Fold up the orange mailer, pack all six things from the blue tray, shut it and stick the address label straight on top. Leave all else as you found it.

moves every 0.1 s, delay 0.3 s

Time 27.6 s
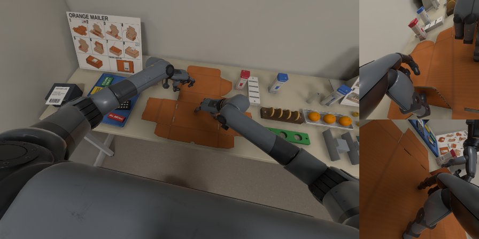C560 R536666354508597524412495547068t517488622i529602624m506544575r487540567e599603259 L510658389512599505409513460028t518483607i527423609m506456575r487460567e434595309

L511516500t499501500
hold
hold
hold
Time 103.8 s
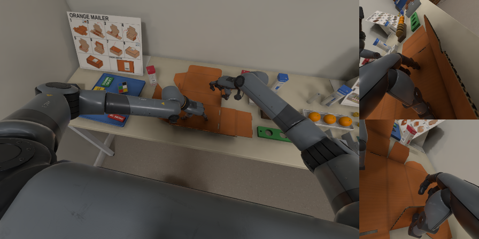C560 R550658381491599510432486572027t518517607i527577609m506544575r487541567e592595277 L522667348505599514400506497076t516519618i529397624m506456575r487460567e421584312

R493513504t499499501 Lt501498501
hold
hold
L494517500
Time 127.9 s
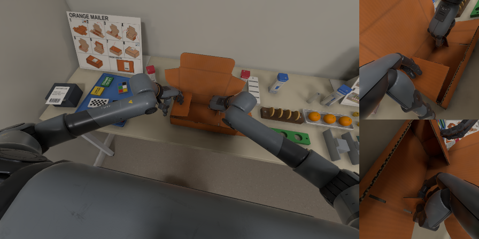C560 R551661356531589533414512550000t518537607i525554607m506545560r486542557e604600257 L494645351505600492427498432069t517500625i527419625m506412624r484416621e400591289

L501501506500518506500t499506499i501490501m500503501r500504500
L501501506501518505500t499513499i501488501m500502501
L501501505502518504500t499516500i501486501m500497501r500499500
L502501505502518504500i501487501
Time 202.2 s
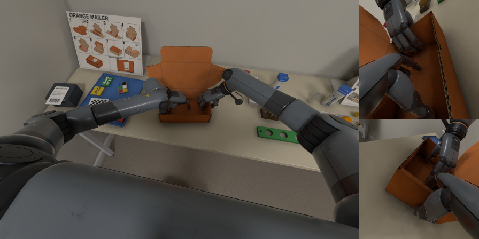C560 R538664361500600500400500505016t517539622i526570624m506571624r485572620e590584286 L500666361499600505407501463060t515506623i528402625m506456575r487460567e412595296

L500455495500499500500t501486501i499515501m500500498r500500498
L501459492501497499500t500499500i500502500m500501500r500501500
L502468489502495498500t500492500i499508500m500500498r500500498
L504480483502491497500t500506499i501493499m500500501r500500501
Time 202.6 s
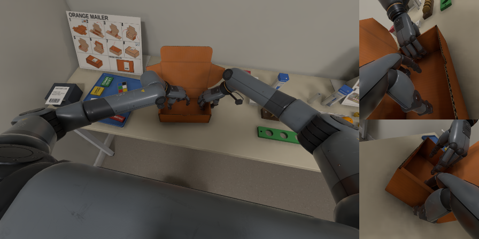C560 R538665361500600500400500505014t517539622i526569624m506571624r485571620e590584286 L500651359499600506408502462044t517495625i527413626m506456574r487460566e407590296

L505489479503488496500
L508497475505486495500
L510501475506485494500
L515504477507486494500
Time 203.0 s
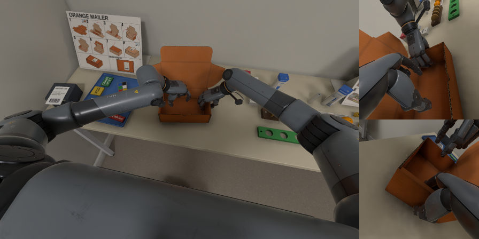C560 R538665361500600500400500505014t517540622i526569624m506570624r485571620e590584286 L502641353503600510413507451044t517495624i527412625m506456574r487460566e403592290

L522506481509487494500t500501500
L530510486511488495500
L536513490513488495500
L540514492514490495500
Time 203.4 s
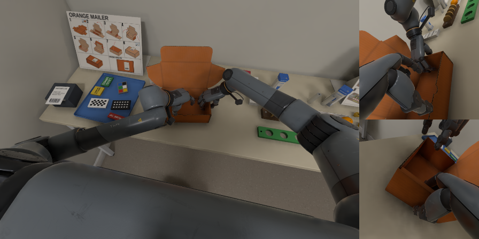C560 R539665361500600500400500505013t517540621i526569624m506570623r485571620e590584286 L508641343508597521426520436048t517498624i528410625m506456575r487460567e408605276

L540513493514491495500e544524472
L526509496509495497500
L511504498
L501501501501500500500
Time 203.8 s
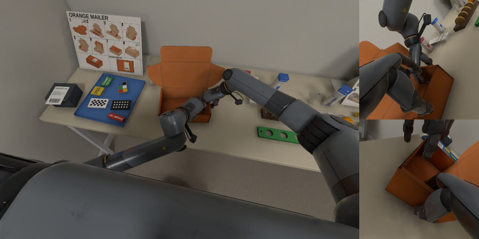C560 R538665361500600500400500505013t517540621i526569624m506570623r485571620e590584286 L524646341510591541439538430049t517498624i528410625m506456575r487460567e425619262

hold
hold
hold
hold
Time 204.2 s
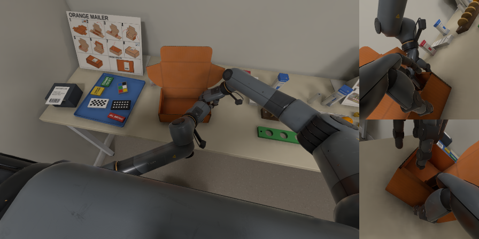C560 R539665361500600500400500505013t517540621i526569624m506570623r485571620e590584286 L527647340510589544441541431049t517498624i528410625m506456575r487460567e429620261

Rt503518493r500498500
hold
hold
hold
Rt503518492i499489497m500495498r500497500
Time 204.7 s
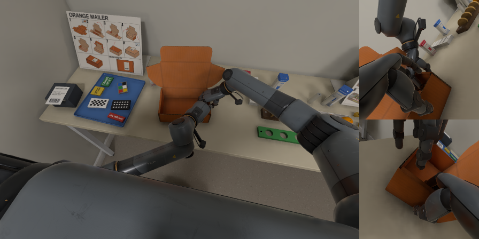C560 R538665361500600500400500505012t517540621i526569624m506570623r485570620e590584286 L527647340510589544440541431049t517498624i528410625m506456575r487460567e428620261

hold
hold
hold
Rr500497500
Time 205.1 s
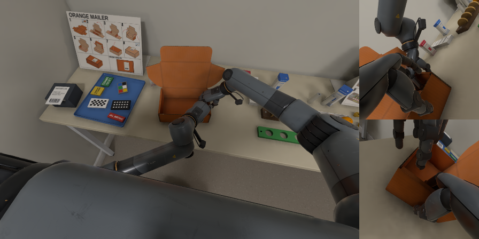C560 R539665361500600500400500505011t517541621i525568623m506569623r485569620e590584286 L527647340510589544440541431049t517498624i528410625m506456575r487460567e428620261

Rt503516494m500496500r500497500
L499504500
Ri500491498r500497499 L498512502500501500500
Rt502515494i500490498m500496499r500496499 L497516502
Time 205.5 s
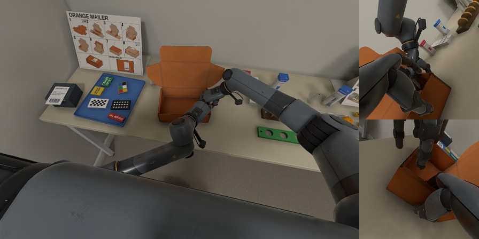C560 R539665361500600500400500505008t517543621i525566623m506568622r486568620e590584286 L527647340510589544440541431049t517498624i528410625m506456575r487460567e428620261

Ri500489498m500495499r500497500 L496516501
Rr500498500 L496515499
Rt502516493i499489496m500495498r500497499 L494518499
Rt503517493i499489496m500494498 L494522500499500502500i500505501
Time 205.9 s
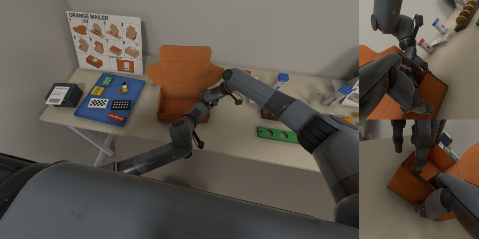C560 R538665361500600500400500505004t517545621i525565623m506567623r486567620e590584286 L526651341511589544440541432049t517498624i528409625m506456575r487460567e428620260

L493525501i499510502
L494525501i499514503
Li498521504
L496518504i497527504
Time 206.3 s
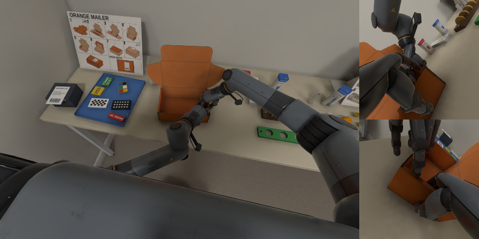C560 R539665361501600500400501505004t516544621i525564623m506566623r486566620e590584286 L525654340514587546440545434055t517498624i529397623m506456575r487460567e427620257

Li497532504
Li497535503
Li497538503
Li496540502
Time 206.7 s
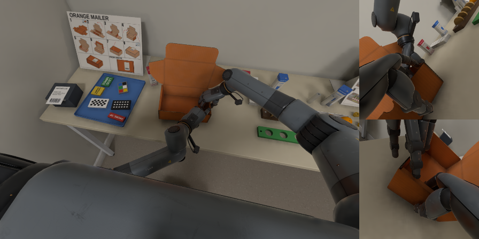C560 R539665362501600500400501505004t516544622i525564623m506565623r486566620e590584287 L525655340516587547440547435057t517498624i529392621m506456575r487460567e427620256

Rt502511496i500493498m500497499r500499500 Li496541501
Rt500502500i500499500m500499500r500499500 Li496543500
Rt500499500i500501500m500501500r500501500 Li496544498
Rt500499500i500502500m500502500r500502500 Li496545498
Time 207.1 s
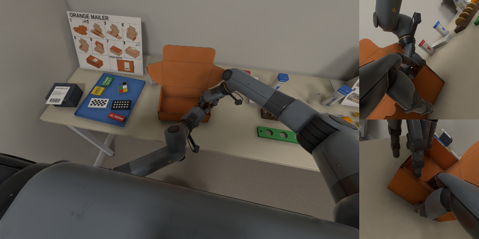C560 R539665362501600500400501505004t516544622i525564623m506565623r486566620e590584287 L525655341517586548441548435055t517498624i529396623m506456575r487460567e427620256

Rt500499500i500502500m500502500r500503500
Rt500498500i500503500m500503500r500503500
Rt501487500i501508500m500507500r499507500
Rt501477501i501514501m500513501r499511500 Li496542497
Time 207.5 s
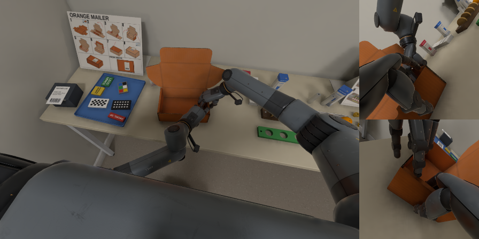C560 R538665361501600500400501505009t515541622i525566624m506567624r486567620e590584287 L525654341517586548442548434053t517498624i528400623m506456575r487460567e428620256

R501501503t501475501i502516501m500516501r499513501
Ri501510501m500510501r499510500
Ri500503500m500503500r500504500
Ri500499500m500498500r500499500
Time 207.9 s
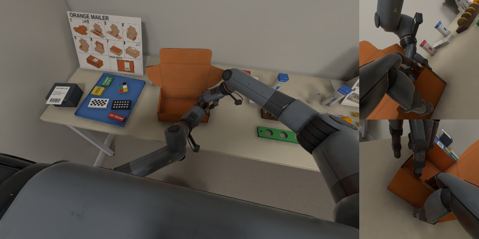C560 R538665361500600500400500505036t516525623i526578625m506578624r485577621e590584287 L525654341517586549442548434053t517498624i528401624m506456575r487460567e428620256

Ri500497500m500497500r500497500
Rt500499500i500497500
L496519500
L496509500
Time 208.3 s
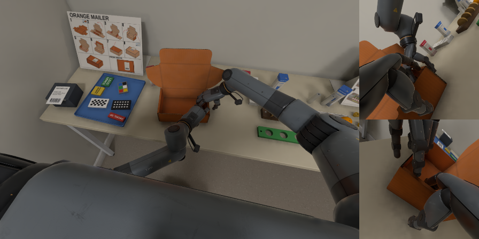C560 R538665361500600500400500505054t517513624i527584625m506583625r484583621e590584287 L525654341517586549442548434053t517498624i528402624m506456575r487460567e428620256

L493495501
L483482501495500507500e481491518
R499492500 L477466505497503504500i501495501
R498471500500502500500 L469473507497508505500i502474504
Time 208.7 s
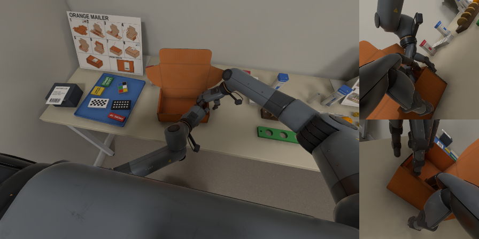C560 R538665361500600500400500505052t516513624i527581625m506582625r484581621e590584286 L524653340515587547441546433045t517498624i527417625m506456575r487460567e425619256

R500455500500504500500 L465482510497513506500i503473503
R503451499500504500500 L463488512496515506500i502483501
R511456495500503500500e525480492 L462491514496516506500
R523462489e529480486 L461492514496516506500i500497500
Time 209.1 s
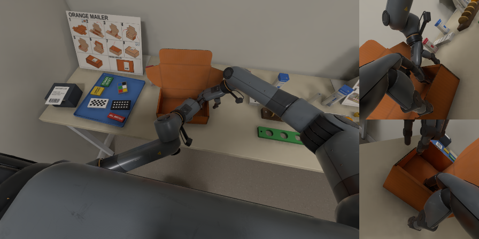C560 R538657361500600500400500507052t516513624i527581625m506582625r484581621e595580285 L513643342512590542433538436043t517498624i526421625m506456575r487460567e410610265

R527473487 L461492513496516506500
R517486491 L462492513496517506500
L464492513496516505500
L467494512496513505500
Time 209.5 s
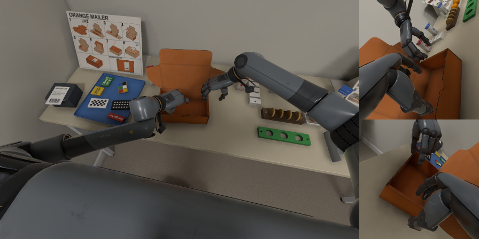C560 R545639358501600501401501511052t516513624i527581625m506582625r484581621e607573279 L496639347512593534417529452049t517498624i527410626m506456575r487460567e391586278

L471495511496511504500
L473495510497510504500
Re500499500 L476495509498508504500e505458512
L479495507498508503500e505472507
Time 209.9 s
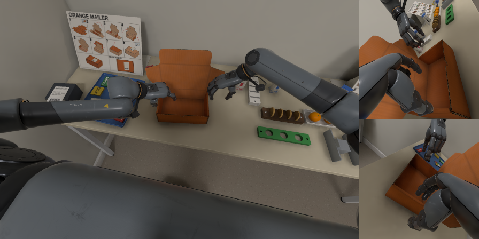C560 R547637357500600500401500511052t516513624i527581625m506582625r484581621e608572278 L482636352512595527406520471049t517498624i528410625m506456575r487460567e386557287

L481496506497508503500e503485504
L478496507497510504500e501496501
L471494510496513505500
L472493509496513504500
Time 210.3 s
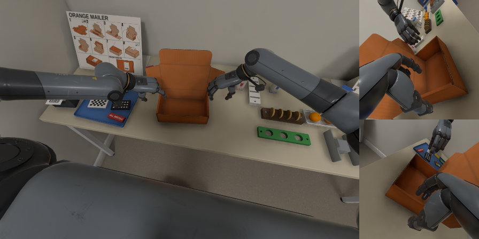C560 R547638357500600500401500510052t516513624i527581625m506582625r484581621e607572279 L471634356511597524403515482049t517498624i528410625m506456575r487460567e387544290

L485495504
L496499501499502501500
hold
hold
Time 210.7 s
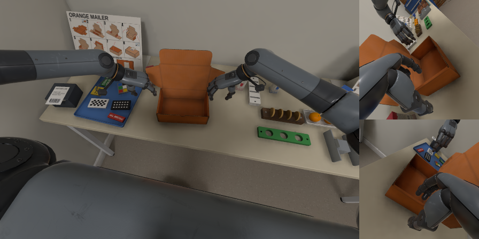C560 R547637357500600500401500510052t516513624i527581625m506582625r484581621e608572278 L460631359509598518400509498049t517498624i528410625m506456575r487460567e387544290

hold
hold
R500499498
R501499497
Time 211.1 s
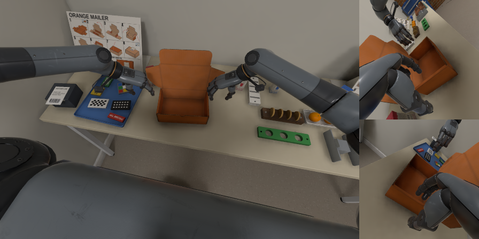C560 R547637357500600500401500510052t516513624i527581625m506582625r484581621e607572278 L460631360508598518400509498049t517498624i528410625m506456575r487460567e387544290

R501499498
hold
hold
hold
Lt500501500i500498500m500500503
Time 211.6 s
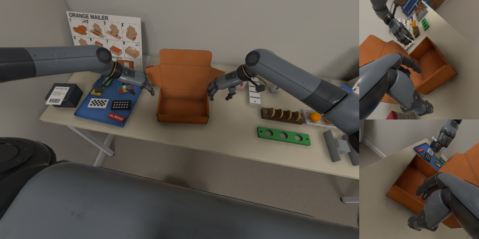C560 R547637356500600500401500510052t516513624i527581625m506582625r484581621e608572278 L460631360508598518400509498049t517498624i528410625m506456575r487460567e387544290

Lt500505500i501494500m500498517
Lt500510499i501488499m500479539
Lt500512498i501488498m500455544
Lt500510498i501493499m500446530
Li500496499m500458510
Lm500477500
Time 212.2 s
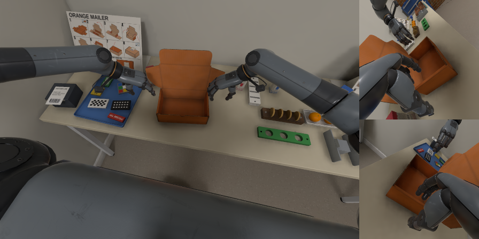C560 R547637356500600500401500510052t516513624i527581625m506582625r484581621e608572278 L460631360508598518400509498066t517505623i528400625m506446606r487460567e387544290

hold
Lm500497499
hold
hold
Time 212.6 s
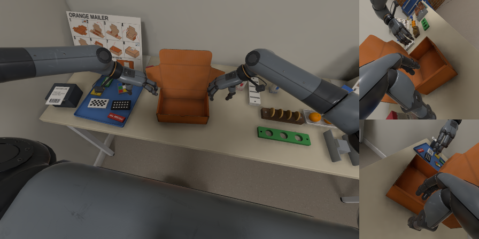C560 R547637356500600500401500510052t516513624i527581625m506582625r484581621e608572278 L460631360508598518400509498096t517513622i529394623m506395625r487460567e387544290

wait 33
R501500499 L501500499
R501500497500501500500 L502500498500501500500 B502500502
R502500495 L502500497 B504500505
R503500494 L503500496 B505500509
R503500492500501500500 L503500495500501500500 B507500513
R503500488 L504500493 B509500515
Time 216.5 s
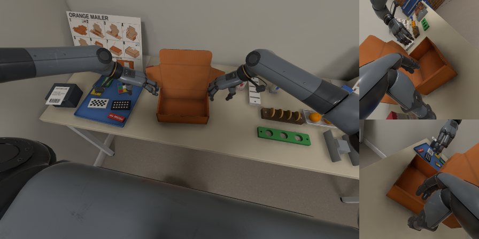C560 R548637355500600500401500511052t516513624i527581625m506582625r484581621e609572278 L461631359508598518400509499096t517513622i529394623m506393625r487460567e387544290

R506500486500502500500 L506500491500502500500 B511500517
R509500484500503500500 L509500491500503500500 B512500519
R512500482500503500500 L512500491500503500500 B513500520
R513500480500503500500 L514500490500503500500 B514500522
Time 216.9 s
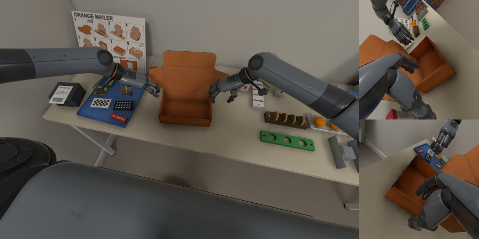C560 R549637351500600500401500512052t516513624i527581625m506582625r484581621e613572274 L463631356509598518400509500096t517513622i529394623m506393625r487460567e387544290

R514500478499504500500 L515500489500504500500 B515500523
R514500477499504500500 L515500490500504500500 B515500524
R514501476500504500500 L516500490500504500500 B515500523
R514501476500504500500 L517499489500504500500e504499506 B515500523
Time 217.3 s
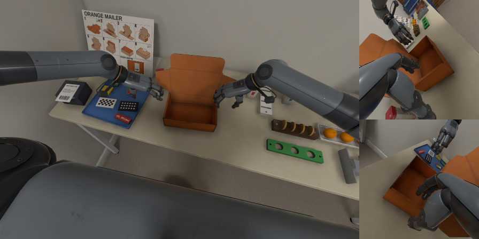C560 R554637343501600501402500518052t516513624i527581625m506582625r484581621e619570265 L468631352509598517401509505096t517513622i529394623m506393625r487460567e387544290

R515500476500504500500e512487477 L517499488500505500500 B515500523
R514500477500504500500 L516500490500505500500 B514500522
R513500478499504500500 L516501490500504500500 B513500521
R512500478499504501500 L515500490500504500500 B512500519
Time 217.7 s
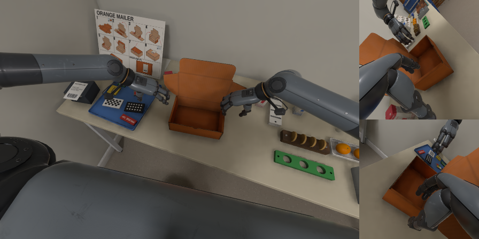C560 R560636333501600500403501524052t516513624i527581625m506582625r484581621e625565254 L475631348510598517401508511096t517513622i529394623m506393625r487460567e388544293

R512499480500504501500 L514499492500504500500 B511500517
R512500482500504500500 L514499493500504500500 B509500513
R511500485500503500500 L513500494500503500500 B508500511
R509500488500502500500 L511500496500502500500 B506500508
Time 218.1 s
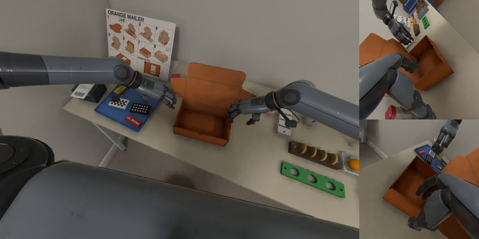C560 R566637323500600500405500530052t516513624i527581625m506582625r484581621e629559244 L481631344511598516402508518096t517513622i529394623m506393625r487460567e390546295

R507500491500502500500 L509500497500502500500 B504500505
R505500493499502500500 L507500499500502499500 B501500502
R504500495 L506499499500502499500
R503500496500501500500 L505499499
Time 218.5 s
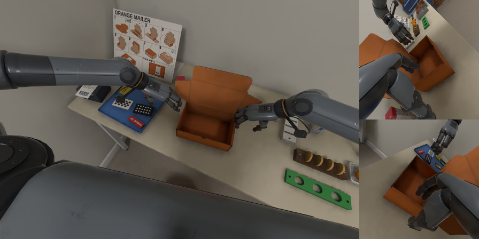C560 R570637317500600500406500534052t516513624i527581625m506582625r484581621e630555237 L487631342512598515403508522096t517513622i529394623m506393625r487460567e392547298

R503500498 L503499500
hold
R501500500
hold
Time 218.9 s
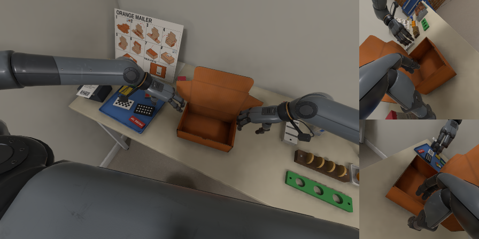C560 R572637316500600500407500536052t516513624i527581625m506581625r484581621e630554236 L489631341513598515403509524096t517513622i529394623m506393625r487460567e393548299

L500500500
R499500500
R499500500
R500500500
